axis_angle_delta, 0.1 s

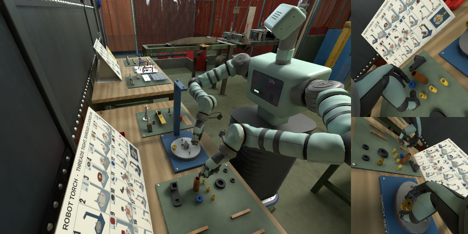R 458 3 58, -1 -1 -100, 81 59 -2, 30, tips 13 19 104, 19 60 106, 6 62 106. L 514 227 85, 0 0 -100, -98 -19 0, 12, tips 14 -22 90, 14 -56 91, 5 -37 62. Base. Camera 781 569 624, -28 -79 -55, -95 32 1

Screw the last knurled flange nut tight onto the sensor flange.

right position: 0.1 0.1 0.2; rotation: 0.04 0.00 1.00 25.0; gripper: 3.2; thumb: 0.0 -0.1 0.0; index: 0.1 0.1 0.0; middle: 0.0 0.1 -0.1
left position: 0.0 0.0 0.0; gripper: 1.2; thumb: 0.0 0.0 0.0; index: 0.0 0.0 0.0; middle: 0.0 0.1 0.0
